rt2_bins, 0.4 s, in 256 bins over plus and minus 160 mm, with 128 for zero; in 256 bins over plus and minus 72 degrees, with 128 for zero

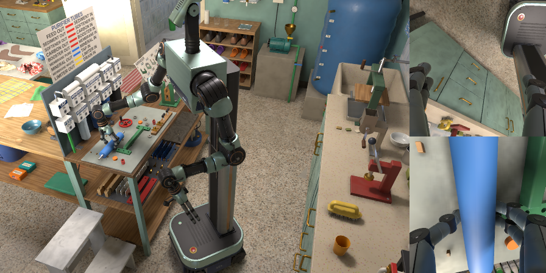R 451 -384 35, -12 12 -98, -70 69 17, 40, tips 0 -29 145, 12 29 146, -12 28 147. L 223 313 77, -36 17 -92, -5 -99 -16, 126, tips 0 75 145, 12 -74 147, -12 -74 147. Base. Camera 567 1232 1293, -33 -71 -62, -91 42 -1

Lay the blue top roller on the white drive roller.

0 134 122 155 125 129 115 203 128 128 128 128 128 128 128 128 128 128 128 128 128 128 128 0 128 128 128 128 128 128 128 128 128 128 128 128
